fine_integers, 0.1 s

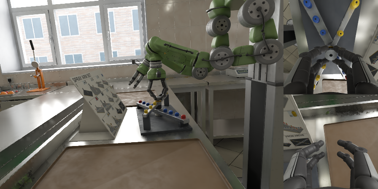R 628 -199 148, 61 -6 -79, -10 -100 0, 35, tips 18 -25 147, 18 25 147, -18 26 147, -18 -25 147. L 488 77 115, 0 0 -100, 100 6 0, 11, tips 19 13 146, 18 -14 146, -18 -11 145, -18 12 145. Base. Camera 537 1016 327, 3 -98 -20, -100 -2 -7
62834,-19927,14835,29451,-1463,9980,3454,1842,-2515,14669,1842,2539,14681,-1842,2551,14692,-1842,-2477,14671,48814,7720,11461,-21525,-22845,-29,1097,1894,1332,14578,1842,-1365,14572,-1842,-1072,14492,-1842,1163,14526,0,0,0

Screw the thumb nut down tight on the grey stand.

62803,-19908,14896,29442,-1463,10013,3447,1842,-2593,14669,1842,2578,14684,-1842,2560,14686,-1842,-2538,14676,48819,7835,11458,-26324,-17091,-21,0,1800,735,14326,1942,-408,14167,-1742,-617,14291,-1742,505,14238,6,19,4
